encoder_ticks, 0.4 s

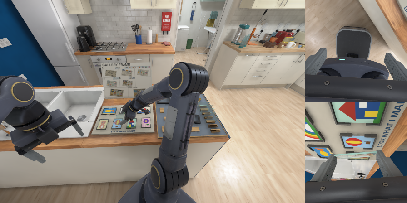R joints 28 13 3 115 38 31 72, 471 -292 87, 52 40 -76, -70 70 -12, 75. L joints -48 24 -5 79 -13 91 44, 378 -6 281, 0 0 -100, 0 -100 0, 110. Torso joints 535. Base. Head -50 42. Camera 26 -65 645, 48 -57 -67, -77 -64 0
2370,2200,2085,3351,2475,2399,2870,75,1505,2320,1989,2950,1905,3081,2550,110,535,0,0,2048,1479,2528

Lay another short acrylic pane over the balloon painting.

2382,2271,2115,3344,2556,2354,2832,68,1505,2319,1990,2950,1906,3081,2551,110,535,0,0,2048,1480,2528
